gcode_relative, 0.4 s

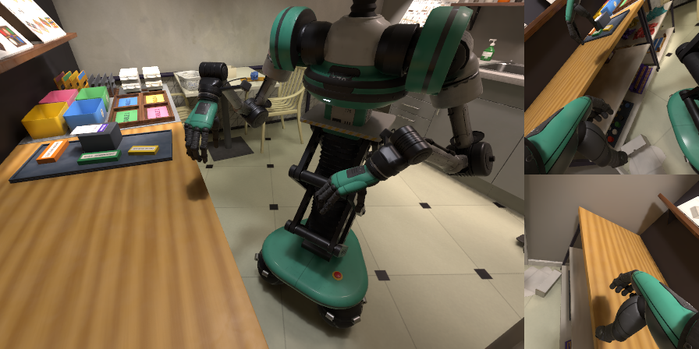R 419 -239 949, 1 -1 -100, 93 36 1, 73, tips 15 3 125, 21 91 126, 4 91 125, -12 91 122, -27 89 109. L 324 132 867, -1 1 -100, -43 90 2, 73, tips 15 -3 125, 21 -90 126, 4 -90 126, -13 -91 122, -28 -92 108. Base. Camera 827 250 1291, -66 -49 -57, -59 80 0

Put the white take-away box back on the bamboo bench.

M100 (base) -1.1 -7.0 14.7
